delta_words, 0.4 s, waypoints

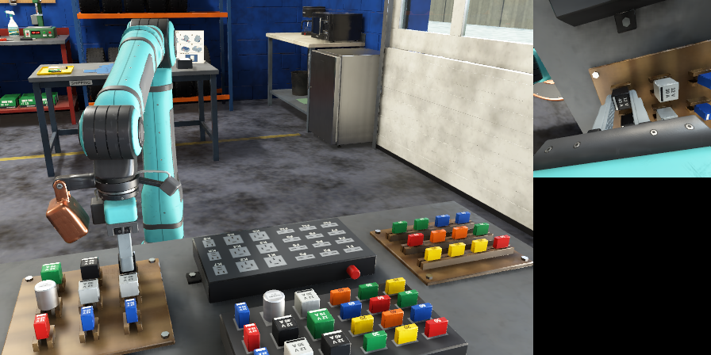R -239 424 721, 0 100 0, 30 0 -95, 27. Camera 460, 0 36 93, 100 0 0

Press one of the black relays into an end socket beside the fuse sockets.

R right 35 up 49 tipaway 0 close 26
